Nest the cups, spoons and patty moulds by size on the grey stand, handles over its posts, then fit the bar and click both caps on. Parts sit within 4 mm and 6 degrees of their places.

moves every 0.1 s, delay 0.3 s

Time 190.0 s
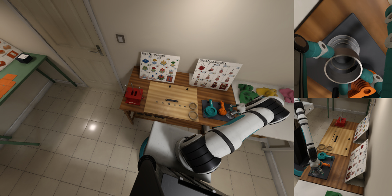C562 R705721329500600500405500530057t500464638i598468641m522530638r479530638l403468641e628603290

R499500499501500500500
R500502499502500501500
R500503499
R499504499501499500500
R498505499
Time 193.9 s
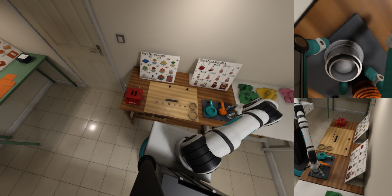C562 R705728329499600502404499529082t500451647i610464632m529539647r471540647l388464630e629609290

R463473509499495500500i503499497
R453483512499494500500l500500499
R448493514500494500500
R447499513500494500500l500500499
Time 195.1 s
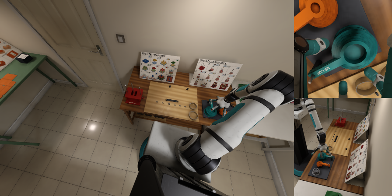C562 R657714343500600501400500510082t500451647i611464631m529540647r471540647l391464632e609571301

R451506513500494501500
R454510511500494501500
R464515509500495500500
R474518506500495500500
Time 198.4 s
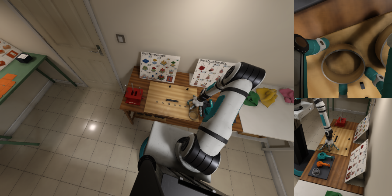C562 R618733353499600500400499491081t500451647i611464631m529539647r471539647l390464632e595578318

Rt500504502i502499498m498498502r502498502l499500499
Ri499500501m498497503r502497503l502501501
Rt500506498i498501502m496494497r504494497l503501503
Ri497501502r504494497l503501502
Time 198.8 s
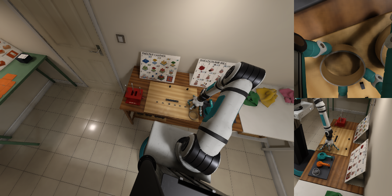C562 R618733353499600500400499491069t500457641i609465633m525534641r475534641l390464632e595578318

Ri497501502m496495497l501500501
hold
Ri495501503m497496499r503496498l503501502
Rt500507498i494502504l501500501
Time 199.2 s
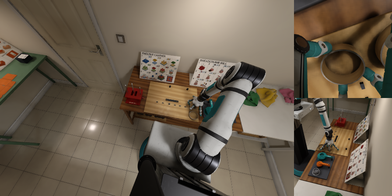C562 R618733353499600500400499491068t500457643i607465635m525534643r475534643l394466636e595578318

hold
R500497499i496501503l501500501
R500493499l501500500
R500485499
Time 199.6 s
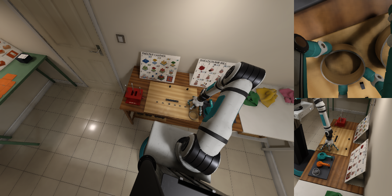C562 R618733353499600500400499491068t500458643i601467639m525534643r475534643l396466637e595578318

R501477499
R506470497500501500500
R515465494500503500500
R528466491500505500500
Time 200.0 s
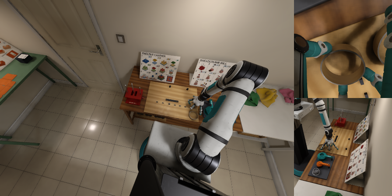C562 R618729353500600500400500491068t500458643i598468641m525534643r475534642l400467640e594576316

R541473488500506500500
R550482486500506500500
R553489485500506500500
R553493484499506500500
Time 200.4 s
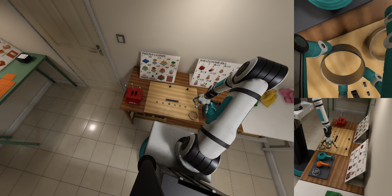C562 R627716351500600501400500496068t500458643i598468641m525534643r475534642l401467640e595566310

R553494484499506500500
R554495484500506499500
R554496484500506499500
R553495484500505499500
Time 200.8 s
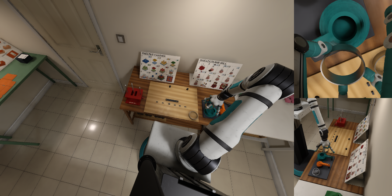C562 R649711345499600500400499505068t500458643i598468641m525534643r475534642l401467640e604567302

R553495485500505499500
R552496485500506500500
R552498484500506500500
R551502485500506499500
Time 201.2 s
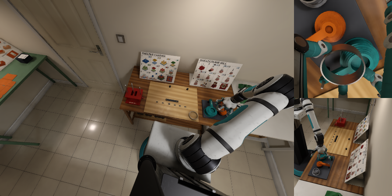C562 R673710338500600500401500513068t500458643i598468641m525534643r475534642l401467640e613573297

R548508486500506499500
R538515489500506499500
R525521492500505499500
R513522496500504499500
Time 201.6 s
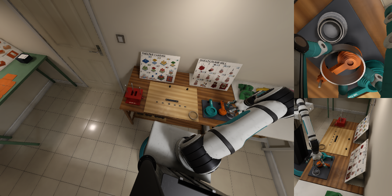C562 R695710332499600500403499522068t500458643i598468641m525534643r475534642l401467640e623585292

R504517498
R500510499500501499500
hold
hold
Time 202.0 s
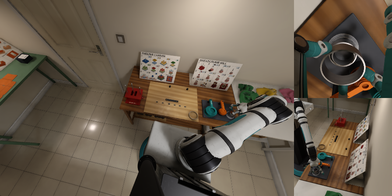C562 R705719329499600500404499529068t500458643i598468641m525534643r475534642l401467640e628600290

hold
hold
R498499500
hold
R497498500
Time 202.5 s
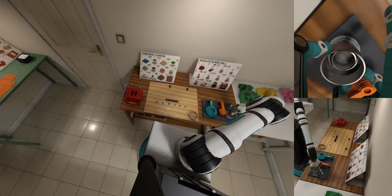C562 R705721329500600500404500529068t500458643i598468641m525534643r475534642l401467640e629603290

hold
hold
hold
R499500499
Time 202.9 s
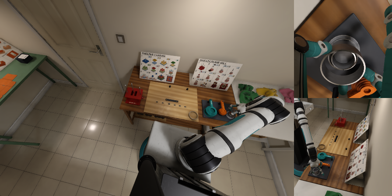C562 R705721329500600500404500529068t500458643i598468641m525534643r475534642l401467640e628603290

R498502499500500499500
R498503499
R498504500
R499507499
R499509499
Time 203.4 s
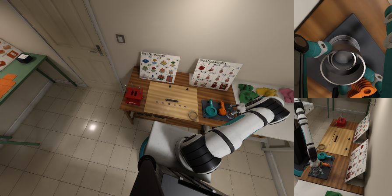C562 R705722329500600500404500529068t500458643i598468641m525534643r475534642l401467640e628602290

R499511499
R499511499
R498509499
R498507499r502496499l495499496
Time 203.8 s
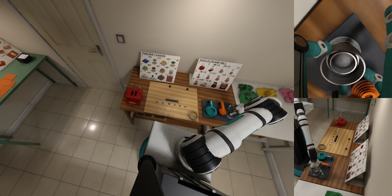C562 R705725329501600500404501529068t500458643i598468641m525534643r475534642l401467640e629605290

R499505500
R499504500
hold
hold
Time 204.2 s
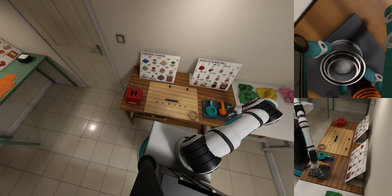C562 R704729329501600500404501529068t500458643i598468641m525534643r475534642l401467640e629609291

hold
R499499499t500504499m498498500r501498500l497499498
Rt500499500m500499500r500499500l499500500
Rt500499501m500500501r500500501
Rm501501501r500501501
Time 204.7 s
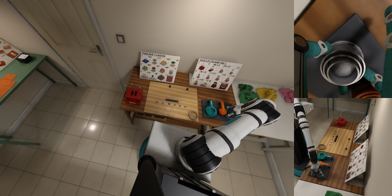C562 R705731329501600500404501529069t500458643i598468641m525534643r475534643l401468640e629610291

Rt500500502m501501502r499501502l501500501
Rt500499502m501501502r499501502
Rt500495502i501500499m503504502r497504502l499500500
Rt500493502i508498495m504506502r496506502l493498495
Rt500491501i511497492m505507501r495508501l491497493
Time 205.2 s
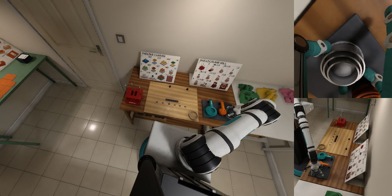C562 R705731329501600500404501529072t500456644i598468641m526535644r474535644l400468640e629610291

Rt500493500i511497492m504506500r496507500l490496491
Ri505498496r497504500l494498494
Ri507498494l494498495
Ri504499496
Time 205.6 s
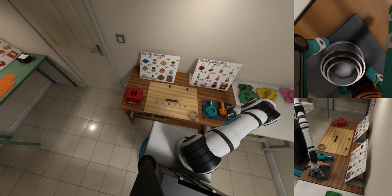C562 R705731329501600500404501529086t500449647i605466636m530541647r470541647l396466637e629610291

Ri503499497
Ri502499498
Ri504498496
Ri503499497
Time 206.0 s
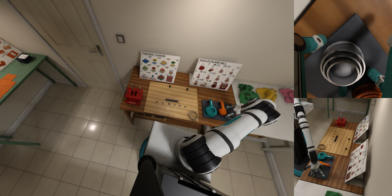C562 R705731329501600500404501529095t500445646i611464631m533544646r467545646l388463629e629610291

Ri501500499
R499496499
R499491499
R498484500
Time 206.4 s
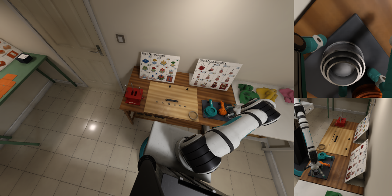C562 R705731329501600500404501529095t500445646i613463629m533544646r467545647l387463629e629610291

R498477500
R491470499
R480466499
R467469499
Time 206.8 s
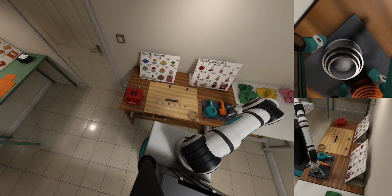C562 R704727329501600500404501529095t500445646i613464629m533544646r467545647l387463629e629607290

R455478499500501501500
R447489499
R445497499
R444501499
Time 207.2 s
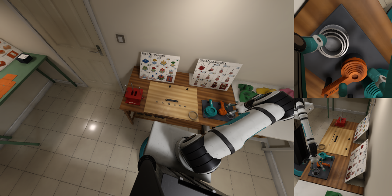C562 R695714329501600500405501530095t500445646i613464629m533544646r467545647l387463629e625590291

R445502498
R445503498
R445503499500501500500
R444503499
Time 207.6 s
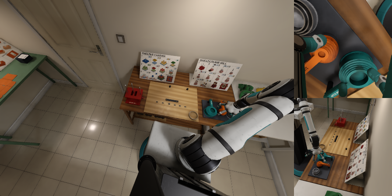C562 R671713329501600500405501530095t500445646i613464629m533544646r467545647l387463629e617574292

R444503498
R445503498500500501500
R446503499
R447505499
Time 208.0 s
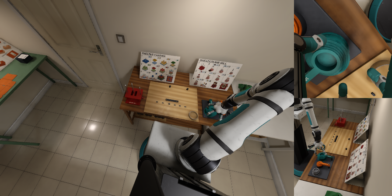C562 R648715329501600500405501531095t500445646i613464629m533544646r467545647l387463629e608565296

R450508498500501501500
R457512498
R468516499
R481517499
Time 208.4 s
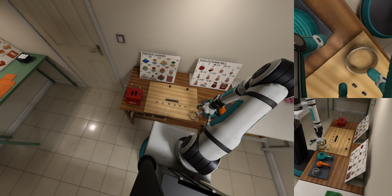C562 R625717329501600500405501531095t500445646i613464629m533544646r467545647l387463629e600560300

R492516499
R498510499
R499504499
hold
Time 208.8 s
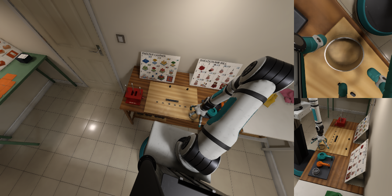C562 R613724328500600500405500532095t500445646i613464629m533544646r467545647l387463629e596563306

hold
hold
hold
R501499499
R502500499
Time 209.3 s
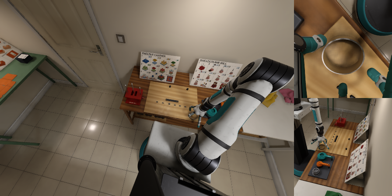C562 R613726329500600500405500532095t500445646i613464629m533544646r467545647l387463629e596565308

hold
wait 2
R499504498
R499509498
R499511499
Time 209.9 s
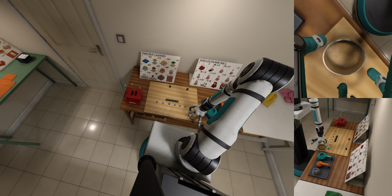C562 R613726329500600500405500532095t500445646i613464629m533544646r467545647l387463629e597565308

R500510499
R500508499
R500507499
R500506499
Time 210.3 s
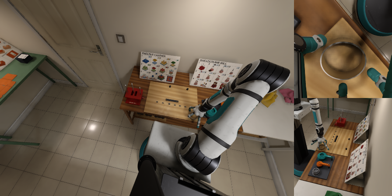C562 R613730328500600500405500532095t500445646i613464629m533544646r467545647l387463629e598568309

R500504499
hold
hold
hold
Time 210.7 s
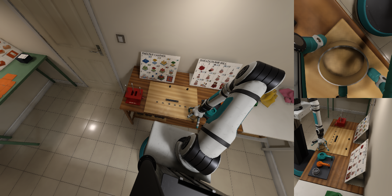C562 R613733328500600500405500532095t500445646i613464629m533544646r467545647l387463629e599571310

Rt500503500m498497500r502497500
Rt500507500m496495500r504494500
Rt500510500m494492500r506492500
Rt500511497m493491497r507491497
Rt500501500m499499500r501499500
Rt500502500i496501503m499499500r501499500l503501502
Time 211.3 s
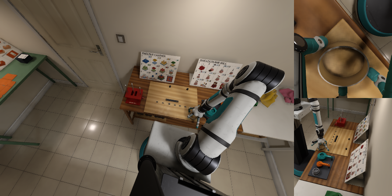C562 R613734328500600500405500532086t500449647i613464629m530541646r470541647l387463629e599571311

Rt500503500i494502505l505502504
Rt500505500i494502505m498497500r503497500l506502505
Rt500505499i494502505m497496499l506502505
Ri494502505r503496499l506502505
Ri494502504l506502504
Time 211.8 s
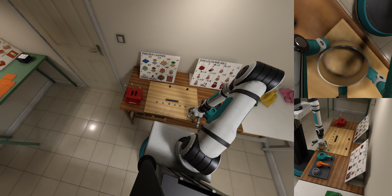C562 R613734328500600500405500532082t500452646i609465632m529540646r471539646l391464632e599571311

Ri494502504l506502504
Rl505501503
hold
R500497499
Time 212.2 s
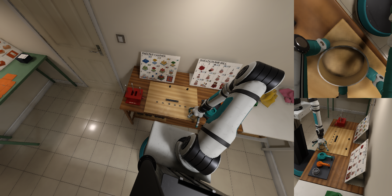C562 R613734328500600500405500532080t500452646i603467638m529539646r472539646l397467637e599571311

R500493499
R500486499
R500478499
R506471499
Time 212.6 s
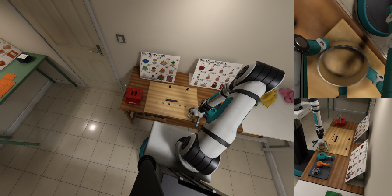C562 R613733328500600500405500532080t500452646i599468640m529539646r472539646l402468640e599571310

R516465500
R529467500
R542475500
R551484499
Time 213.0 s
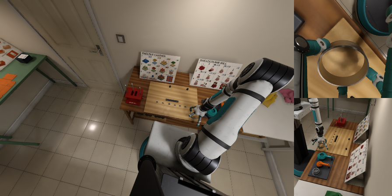C562 R614725328500600500405500532080t500452646i599468640m529539646r472539646l402468640e597564306

R554491500500499500500
R554495500
R555497500
R555498499
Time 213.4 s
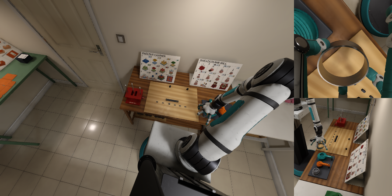C562 R631714329500600500405500532080t500452646i599468640m529539646r472539646l402468640e600559298

R554498500
R554497500500499499500
R554497500
R554498500
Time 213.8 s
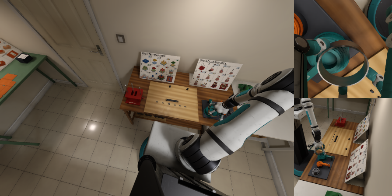C562 R654713328499600500405499531080t500452646i599468640m529539646r472539646l402468640e609565294

R554498500
R553499500
R550502500
R542507500500499499500
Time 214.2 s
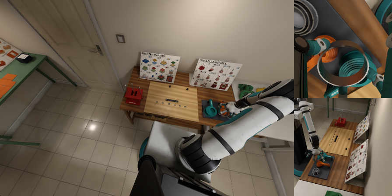C562 R678712329500600500405500530080t500452646i599468640m529539646r472539646l402468640e618575292

R532513500
R519515500
R508514500
R502509499
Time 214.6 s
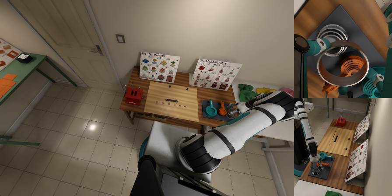C562 R699714329499600500405500530080t500452646i599468640m529539646r472539646l402468640e626591290

R499504499
hold
hold
hold
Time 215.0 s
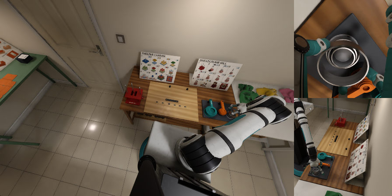C562 R705720329500600500404500530080t500452646i599468640m529539646r472539646l402468640e628601290

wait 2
R498498500
hold
R498498500
hold
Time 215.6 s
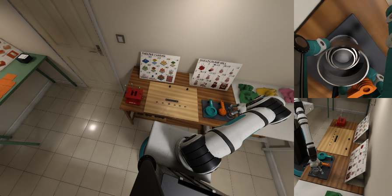C562 R705720329500600500404500530080t500452646i599468640m529539646r472539646l402468640e628601290

hold
R499500499
R499503499
R499504499
R499504499
R499505499
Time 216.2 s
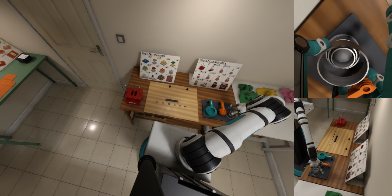C562 R705720329500600500404500530080t500452646i599468640m529539646r472539646l402468640e628601290

R499508499
R499509499
R499510499
R499510500
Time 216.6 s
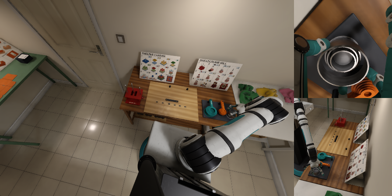C562 R705723329500600500404500530080t500452646i599468640m529539646r472539646l402468640e629604290

R498511500
R499508500i499500501m498497500r502496500
R499506499
R499505499
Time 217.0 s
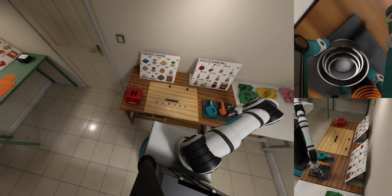C562 R705728329500600500404500530080t500452646i599468640m529539646r472539646l402468640e629608290

R499503499
hold
hold
hold
